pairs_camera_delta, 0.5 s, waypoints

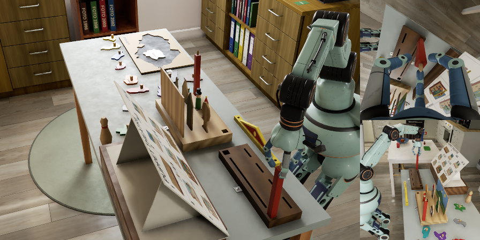R 288 133 1187, -1 81 58, -94 19 -29, 41, tips 0 -28 146, 24 15 146, -25 14 147. Base. Camera 1878, 1 -82 -58

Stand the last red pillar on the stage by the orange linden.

position x=+0 y=+55 z=+39 rotation rx=-0.1 ry=+0.0 rz=+0.0 grip=-20 thumb thumb_x=+0 thumb_y=+12 thumb_z=-1 index index_x=-10 index_y=-6 index_z=-2 middle middle_x=+11 middle_y=-6 middle_z=-3 | base forward=+0 left=+0 turn_left=+0.0
